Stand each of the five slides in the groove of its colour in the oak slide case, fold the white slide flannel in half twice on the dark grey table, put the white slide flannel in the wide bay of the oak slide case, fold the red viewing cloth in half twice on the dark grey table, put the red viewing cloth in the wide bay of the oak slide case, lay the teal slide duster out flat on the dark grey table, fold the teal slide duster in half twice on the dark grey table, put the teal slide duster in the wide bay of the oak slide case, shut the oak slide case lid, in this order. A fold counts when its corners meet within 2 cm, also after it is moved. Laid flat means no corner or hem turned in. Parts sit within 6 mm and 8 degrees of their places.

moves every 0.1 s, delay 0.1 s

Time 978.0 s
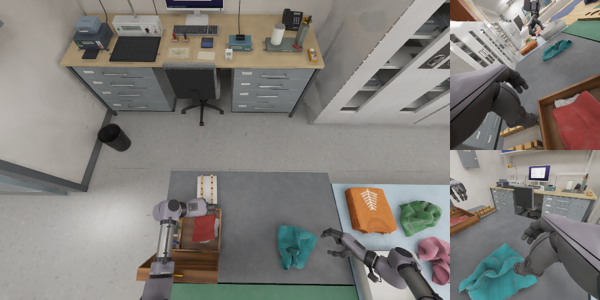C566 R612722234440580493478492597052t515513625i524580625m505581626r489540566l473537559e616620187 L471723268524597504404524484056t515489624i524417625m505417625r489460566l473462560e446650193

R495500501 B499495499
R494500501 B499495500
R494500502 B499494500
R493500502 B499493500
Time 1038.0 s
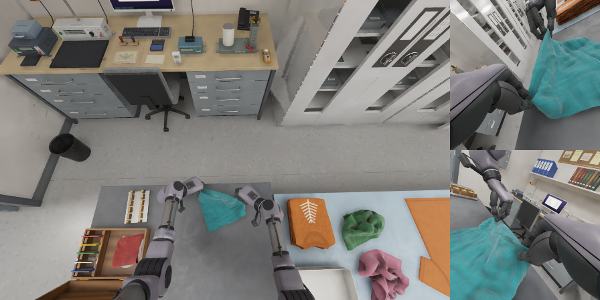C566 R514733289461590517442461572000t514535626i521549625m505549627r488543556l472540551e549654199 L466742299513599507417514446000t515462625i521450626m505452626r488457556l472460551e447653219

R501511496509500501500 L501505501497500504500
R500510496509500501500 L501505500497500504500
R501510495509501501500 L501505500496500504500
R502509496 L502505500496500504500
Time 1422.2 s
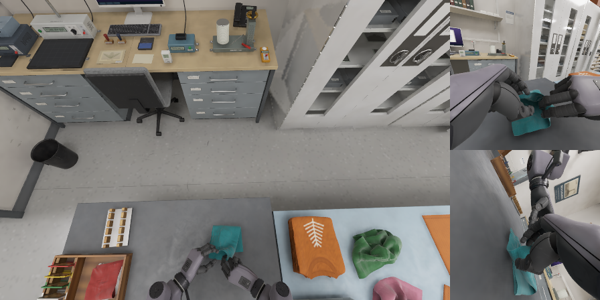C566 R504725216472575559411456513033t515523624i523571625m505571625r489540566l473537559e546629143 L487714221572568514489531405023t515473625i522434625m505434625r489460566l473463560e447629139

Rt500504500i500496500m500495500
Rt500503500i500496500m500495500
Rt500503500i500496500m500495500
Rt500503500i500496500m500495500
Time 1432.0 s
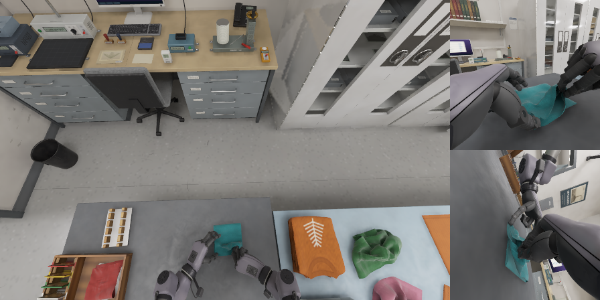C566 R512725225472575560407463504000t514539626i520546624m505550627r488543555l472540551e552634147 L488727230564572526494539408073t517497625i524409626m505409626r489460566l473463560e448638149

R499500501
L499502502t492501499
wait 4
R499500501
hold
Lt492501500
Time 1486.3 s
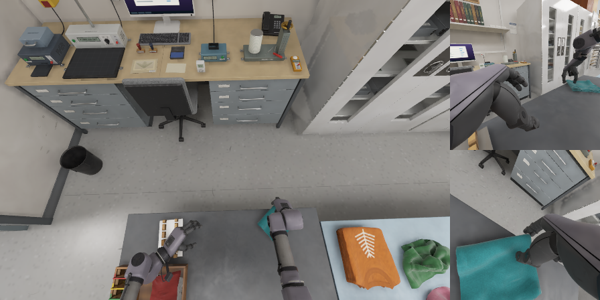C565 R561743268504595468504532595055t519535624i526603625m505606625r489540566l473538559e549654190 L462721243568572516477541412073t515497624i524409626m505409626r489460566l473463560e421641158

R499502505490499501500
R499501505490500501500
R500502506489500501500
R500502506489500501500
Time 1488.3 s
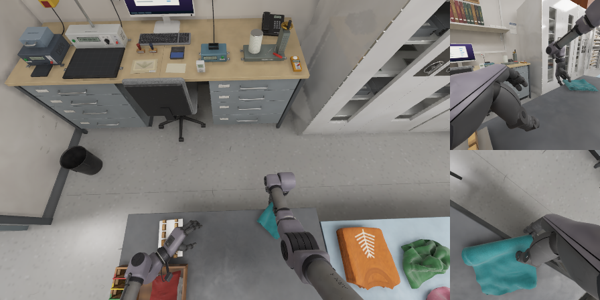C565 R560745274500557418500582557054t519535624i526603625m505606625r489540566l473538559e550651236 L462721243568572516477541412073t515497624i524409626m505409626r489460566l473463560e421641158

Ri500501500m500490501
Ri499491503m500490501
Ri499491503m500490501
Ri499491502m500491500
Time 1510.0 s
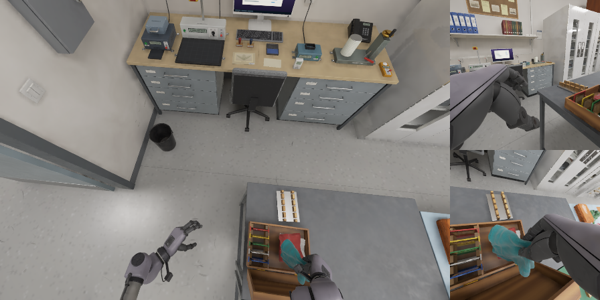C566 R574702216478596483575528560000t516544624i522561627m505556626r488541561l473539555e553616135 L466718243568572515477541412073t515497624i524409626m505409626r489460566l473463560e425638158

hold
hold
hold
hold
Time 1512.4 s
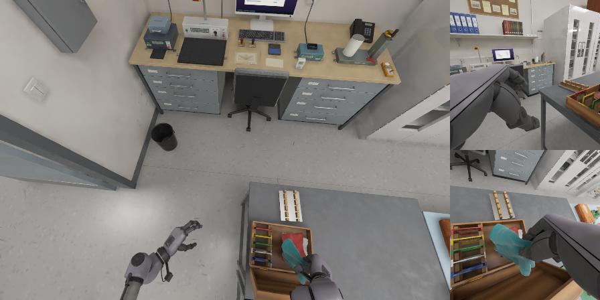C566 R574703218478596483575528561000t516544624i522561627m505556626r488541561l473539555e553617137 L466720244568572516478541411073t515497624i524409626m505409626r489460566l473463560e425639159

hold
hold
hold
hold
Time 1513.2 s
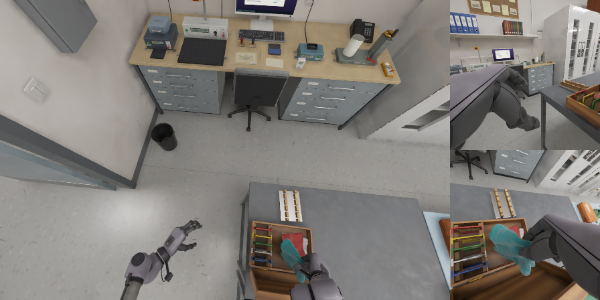C566 R574706219477595481574530560000t516544624i522561627m505556626r488541561l473539555e555619139 L466720244568572516478541412073t515497624i524409626m505409626r489460566l473463560e425639159

R501514501498500503500
R500514501497500503500
R501515501497500503500
R501514502498500502500
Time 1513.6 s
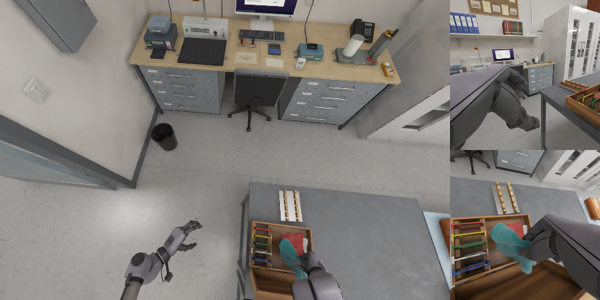C566 R574712219472593477572536559000t516544624i522561627m505556626r488541561l473539555e559622141 L466720244568572516478541411073t515497624i524409626m505409626r489460566l473463560e425639159

R500514501498500502500
R500514501498500503500
R501514501498500503500
R501514501498500503500
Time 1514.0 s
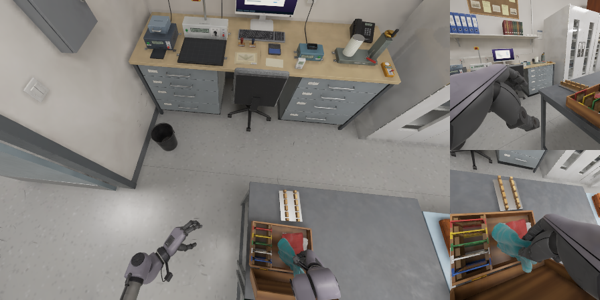C566 R574719219468591475571541558000t516544624i522561627m505556626r488541561l473539555e562626145 L466720244568572516478541411073t515497624i524409626m505409626r489460566l473463560e425639159

R500514501497500503500
R501513501497500502500
R502512502499500502500
R503510503
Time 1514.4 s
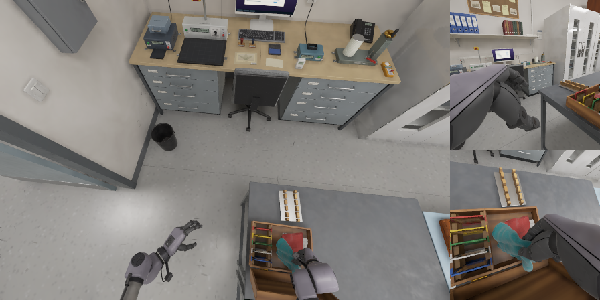C566 R574725220465589471569545556000t516544624i522561627m505556626r488541561l473539555e565629148 L466720244568572516478541412073t515497624i524409626m505409626r489460566l473463560e425639159

R504508504499500501500
R504508503
hold
hold
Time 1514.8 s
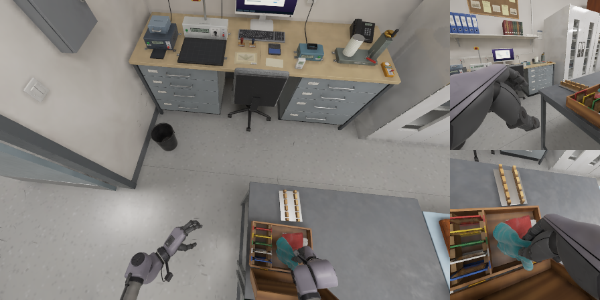C566 R576728221464588470569547556000t516543624i522561627m505556626r488541561l473539555e567632151 L466720244568572516478541412073t515497624i524409626m505409626r489460566l473463560e425639159

R500500500
hold
hold
hold
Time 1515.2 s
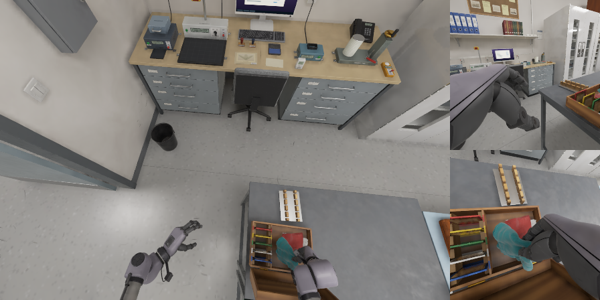C566 R576728221464588470569547556000t516543624i522561627m505556626r488541561l473539555e567632151 L466720244568572516478541411073t515497624i524409626m505409626r489460566l473463560e425639159

hold
hold
hold
hold
R503503503
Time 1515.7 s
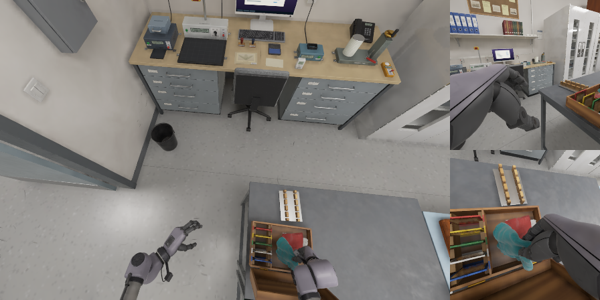C566 R576728221464588470569547556000t516543624i522561627m505556626r488541561l473539555e567632151 L466720244568572516478541411073t515497624i524409626m505409626r489460566l473463560e425639159

R506505506
R508506507499500501500
R508507506
R508507507
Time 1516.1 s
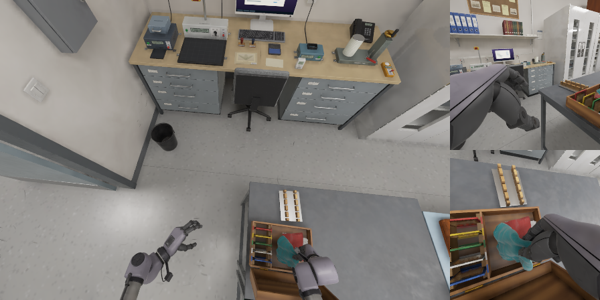C566 R578730223463588470568548555000t516543624i522561627m505556626r488541561l473539555e570633154 L466720244568572516478541411073t515497624i524409626m505409626r489460566l473463560e425639159

R507507507
R507507506
R507507506
R507507505500500501500
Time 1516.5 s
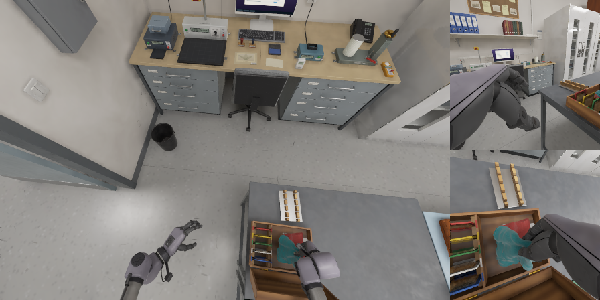C566 R581733225463588470568548555000t516543624i522561627m505556626r488541561l473539555e573635157 L466720244568572516478541411073t515497624i524409626m505409626r489460566l473463560e425639159

R507507506
R508508506
R507508506499500500500
R506508506
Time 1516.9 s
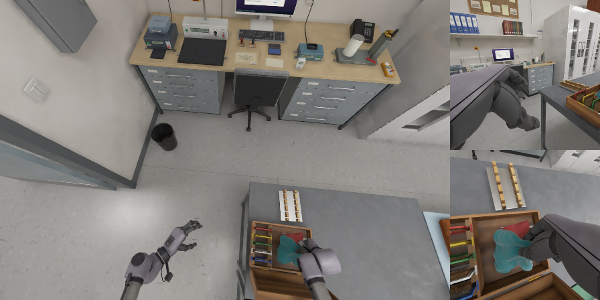C566 R584737228462587470568549555000t516544624i522561627m505556626r488541561l473539555e576637161 L466720244568572516478541411073t515497624i524409626m505409626r489460566l473463560e425639159

R507509505
R507509505
R506508504500500501500
R503505503
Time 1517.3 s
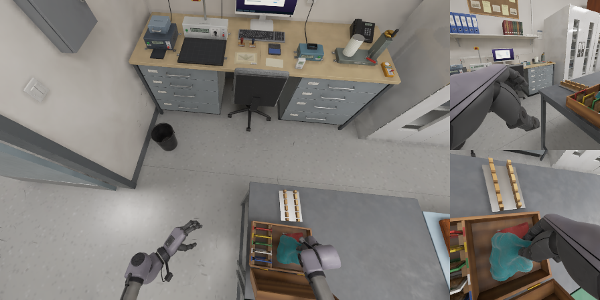C566 R587740230462587469568549555000t516544624i522561627m505556626r488541561l473539555e577639165 L466720244568572516478541411073t515497624i524409626m505409626r489460566l473463560e425639159

hold
hold
hold
R502500501
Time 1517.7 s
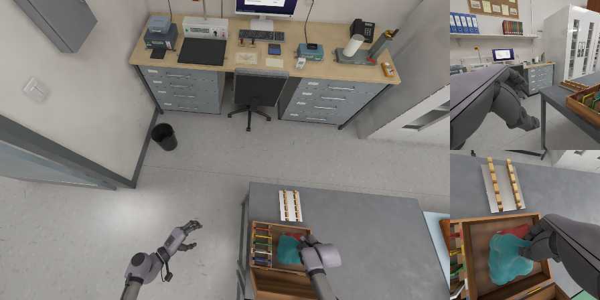C566 R588742231461587469567550555000t516544624i522561627m505556626r488541561l473539555e578640166 L466720244568572516478541411073t515497624i524409626m505409626r489460566l473463560e425639159

R504501503499500500500
R505501504
R505501504
R505501504500500501500
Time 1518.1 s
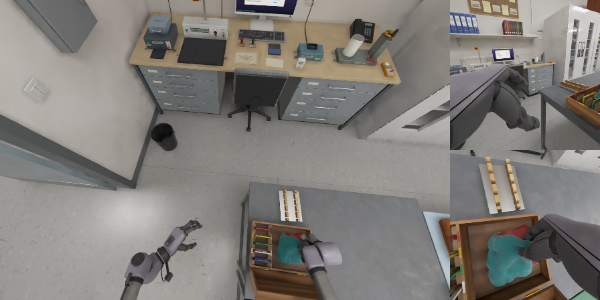C566 R589742232461586468567551554000t516543624i522561627m505556626r488541561l473539555e579640168 L466720244568572516478541412073t515497624i524409626m505409626r489460566l473463560e425639159

R505501505
R505501504
R505501503499500500500
R503501502
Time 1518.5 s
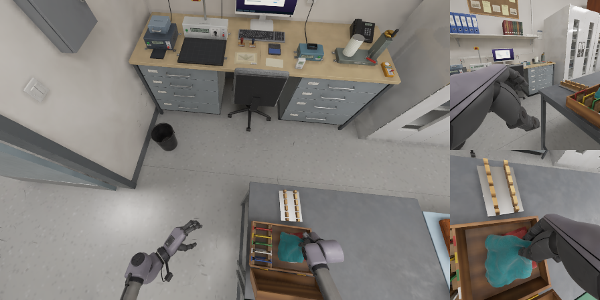C566 R591742234460586468567551554000t516543624i522561627m505556626r488541561l473539555e581641170 L466720244568572516478541412073t515497624i524409626m505409626r489460566l473463560e425639159

hold
hold
hold
R498496498
R496493496
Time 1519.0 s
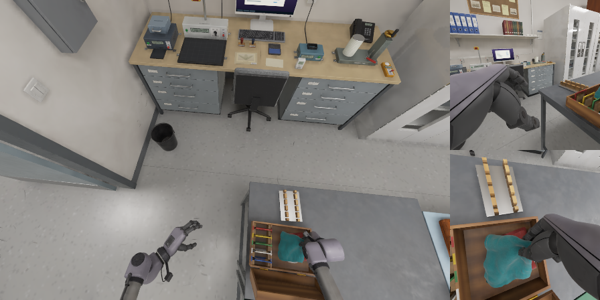C566 R592743235460586467567552554000t516543624i522561627m505556626r488541561l473539555e581641171 L466720244568572516478541411073t515497624i524409626m505409626r489460566l473463560e425639159

R494491494
R493490494501500500500
R493490494
R492489493500500499500
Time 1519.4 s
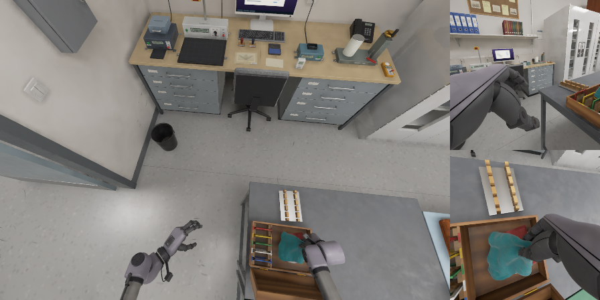C566 R590739233460586468567551554000t516543624i522561627m505556626r488541561l473539555e581639167 L466720244568572516478541412073t515497624i524409626m505409626r489460566l473463560e425639159

R491488493
R491488492
R491488492501500500500
R490488492
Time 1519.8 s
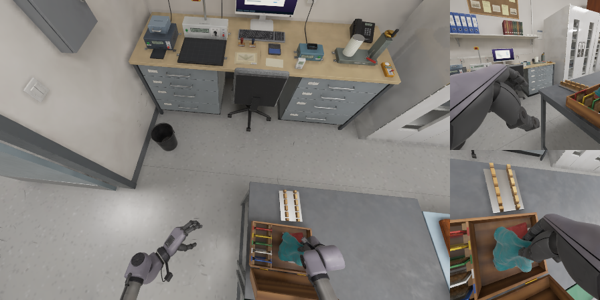C566 R586734229461586468567550554000t516543624i522561627m505556626r488541561l473539555e579636162 L466720244568572516478541411073t515497624i524409626m505409626r489460566l473463560e425639159

R488488492
R488487492500500499500
R489487492
R489488492
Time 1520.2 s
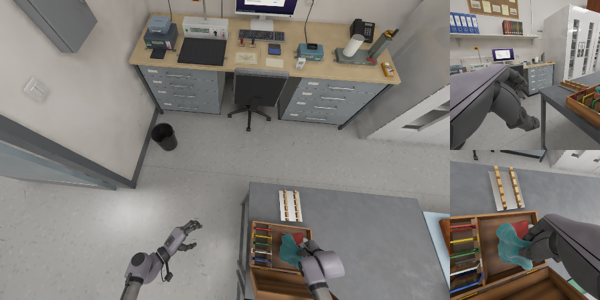C566 R582729226462587469567549555000t516543624i522561627m505556626r488541561l473539555e575633156 L466720244568572516478541412073t515497624i524409626m505409626r489460566l473463560e425639159

R488489492501500500500
R487490492
R488492492
R488494493500500499500
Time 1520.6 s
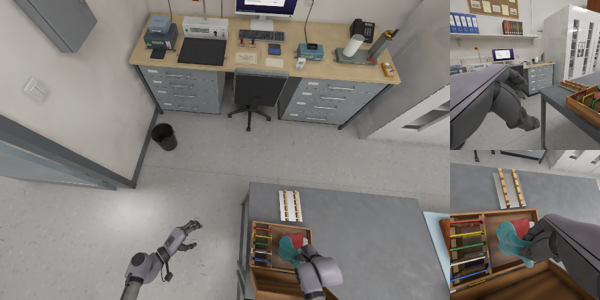C566 R576724222463588470568548555000t516543624i522561627m505556626r488541561l473539555e570631151 L466720244568572516478541411073t515497624i524409626m505409626r489460566l473463560e425639159

R489495493
R488495494
R490496495
R491497496501500500500
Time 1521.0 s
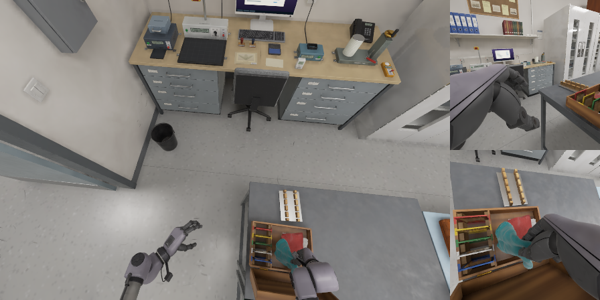C566 R572721219463588470568547555000t516543624i522561627m505556626r488541561l473539555e563629148 L466720244568572516478541411073t515497624i524409626m505409626r489460566l473463560e425639159

R495499497
hold
hold
hold
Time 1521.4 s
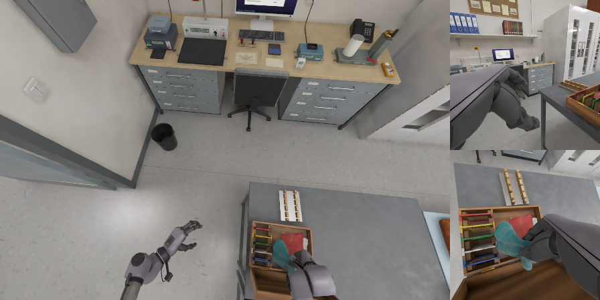C566 R569720218464588471569547556000t516543624i522561627m505556626r488541561l473539555e559628146 L466720244568572516478541411073t515497624i524409626m505409626r489460566l473463560e425639159

hold
hold
hold
hold
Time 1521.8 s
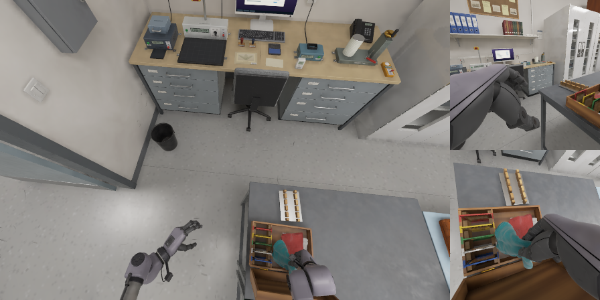C566 R569720218464588471568547556000t516543624i522561627m505556626r488541561l473539555e559628146 L466720244568572516478541411073t515497624i524409626m505409626r489460566l473463560e425639159

hold
hold
hold
hold
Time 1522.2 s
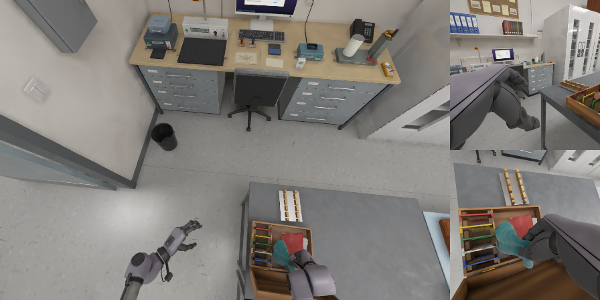C566 R569720218463588471568547556000t516543624i522561627m505556626r488541561l473539555e559628146 L466720244568572516478541411073t515497624i524409626m505409626r489460566l473463560e425639159

hold
hold
hold
hold
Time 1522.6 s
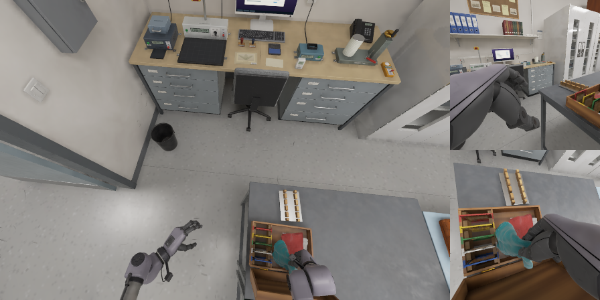C566 R569720218463588471568547556000t516543624i522561627m505556626r488541561l473539555e559628146 L466720244568572516478541411073t515497624i524409626m505409626r489460566l473463560e425639159

hold
hold
R501502500498500502500
R502505501497500504500
R502507502496500504500
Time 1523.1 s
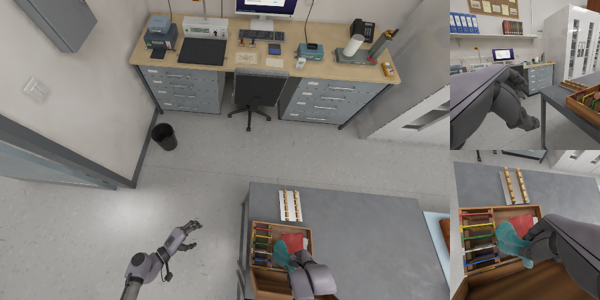C566 R569721218462588470568548555000t516543624i522561627m505556626r488541561l473539555e560629147 L465720244568572516478541411073t515497624i524409626m505409626r489460566l473463560e425639159

R502507502496500504500
R501507502496500505500
R503507501496500505500
R502506501497500504500
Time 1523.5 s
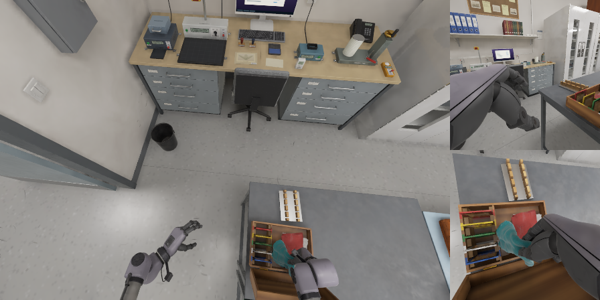C566 R570724219456582464564557552000t516543624i522561627m505556626r488541561l473539555e566631150 L466720244568572516478541412073t515497624i524409626m505409626r489460566l473463560e425639159

R502506502497500504500
R504506503
R507505505499499501500
R507505506499500501500
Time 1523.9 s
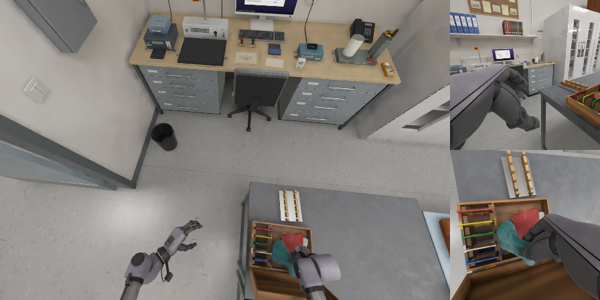C566 R571727220452579461561562550000t516543624i522561627m505556626r488541561l473539555e571633154 L466720244568572516478541411073t515497624i524409626m505409626r489460566l473463560e425639159

R507505506499500501500
R507504506
R507504506500500501500
R507504506499500501500
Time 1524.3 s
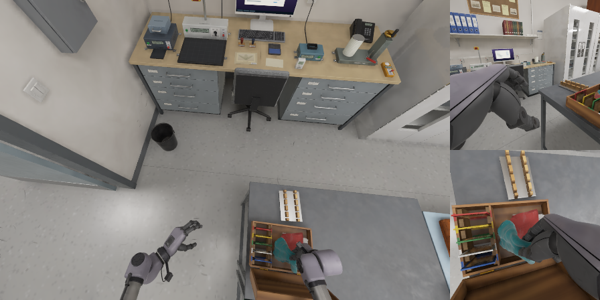C566 R574729222451578460560563549000t516543624i522561627m505556626r488541561l473539555e575635157 L465720244568572516478541411073t515497624i524409626m505409626r489460566l473463560e425639159

R507503506
R508504506
R508504505500500501500
R507504506499500501500
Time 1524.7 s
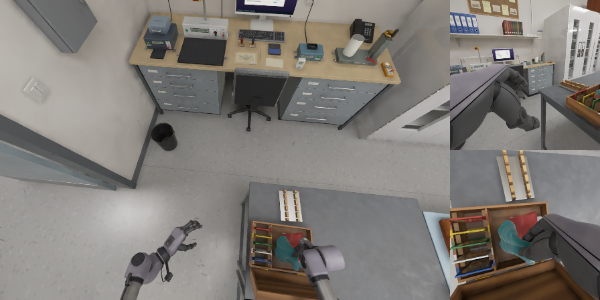C566 R577730225450577459559564549000t516543624i522561627m505556626r488541561l473539555e578636160 L466720244568572516478541411073t515497624i524409626m505409626r489460566l473463560e425639159

R507505506
R506505506499500501500
R506505505
R506506506
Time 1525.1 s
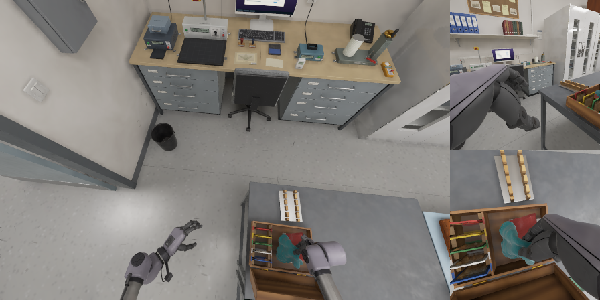C566 R580732227449575458558566548000t516543624i522561627m505556626r488541561l473539555e581637164 L466720244568572516478541411073t515497624i524409626m505409626r489460566l473463560e425639159

R506506505500500501500
R506506505
R506506505
R503504503499500500500
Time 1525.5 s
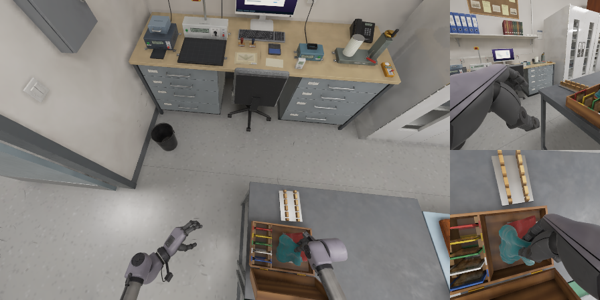C566 R583735230448575458558566548000t516543624i522561627m505556626r488541561l473539555e583639168 L466720244568572516478541411073t515497624i524409626m505409626r489460566l473463560e425639159

hold
hold
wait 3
R502503501501500499500
R504506503502500498500
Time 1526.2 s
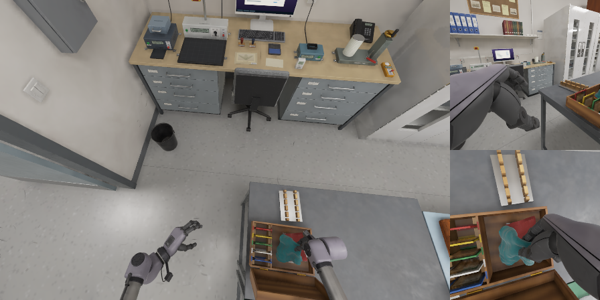C566 R583736230448574458558567547000t516543624i522561627m505556626r488541561l473539555e584639169 L466720244568572516478541411073t515497624i524409626m505409626r489460566l473463560e425639159

R504507505502500498500
R504507505502500498500
R504507503502500498500
R504506503502500498500
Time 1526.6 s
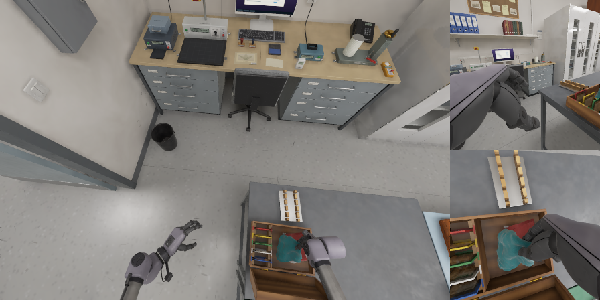C566 R585739232450577460559564549000t516543624i522561627m505556626r488541561l473539555e583641171 L466720244568572516478541412073t515497624i524409626m505409626r489460566l473463560e425639159

R504507504502500497500
R504507505502500497500
R504507503502500498500
R504507503502500498500
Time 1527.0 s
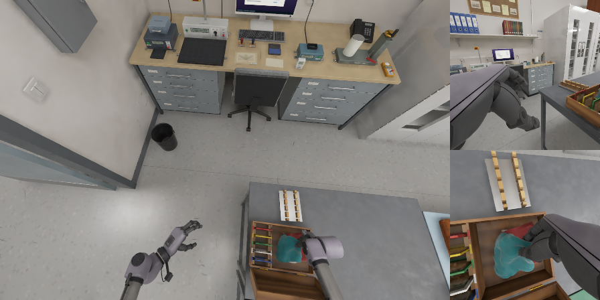C566 R587742233453580462562560551000t516543624i522561627m505556626r488541561l473539555e581642172 L465720244568572516478541411073t515497624i524409626m505409626r489460566l473463560e425639159

R504507503501500498500
R503507504502500497500
R504507503502500497500
R503507502502500498500
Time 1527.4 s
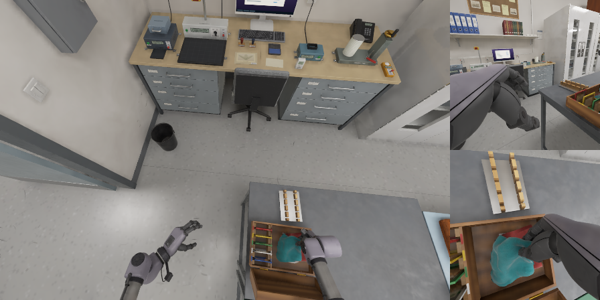C566 R589745235456582464563557552000t516544624i522561627m505556626r488541561l473539555e580643174 L466720244568572516478541412073t515497624i524409626m505409626r489460566l473463560e425639159

R504507503502500498500
R504507503502500498500
R502505502
hold
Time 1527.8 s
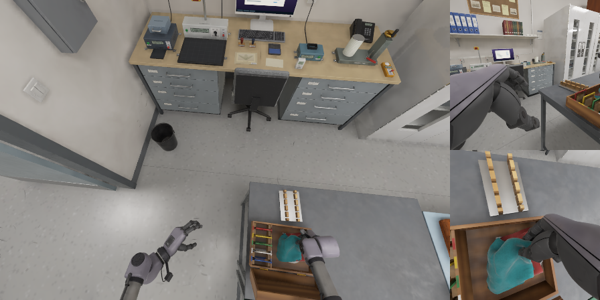C566 R590748236458584466565554554000t516544624i522561627m505556626r488541561l473539555e579644175 L466720244568572516478541411073t515497624i524409626m505409626r489460566l473463560e425639159

R500500500500500499500
hold
hold
R500497499501500499500
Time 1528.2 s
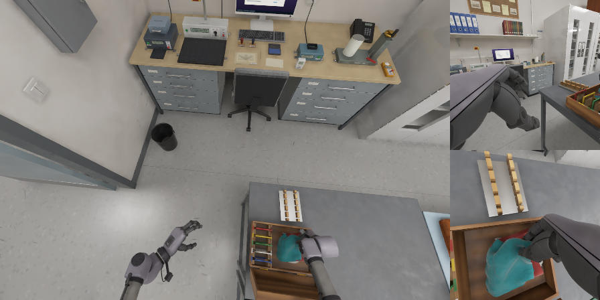C566 R590748236459585466566553554000t516544624i522561627m505556626r488541561l473539555e578644176 L466720244568572516478541411073t515497624i524409626m505409626r489460566l473463560e425639159

R499495498502500498500
R498494497502500497500
R497493498503500497500
R497493497503500496500
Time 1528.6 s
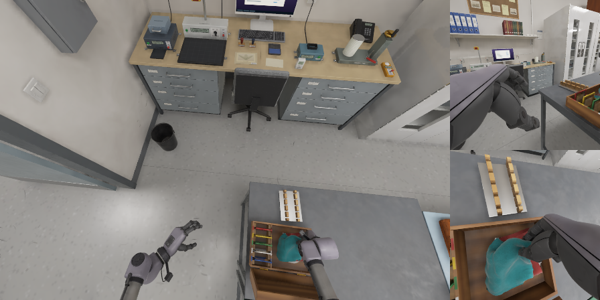C566 R590747236462587468567550555000t516544624i522561627m505556626r488541561l473539555e577644173 L466720244568572516478541411073t515497624i524409626m505409626r489460566l473463560e425639159

R497493496503500496500
R496493496504500496500
R495493496504500496500
R494494496503500496500
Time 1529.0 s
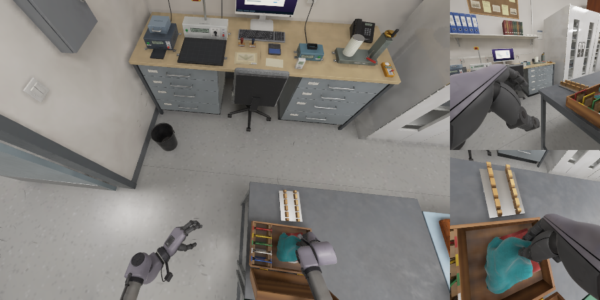C566 R589744235467590473570543557000t516544624i522561627m505556626r488541561l473539555e575642168 L466720244568572516478541412073t515497624i524409626m505409626r489460566l473463560e425639159

R494494496503500496500
R494495495503501496500
R494496496503500496500
R494496497503500497500
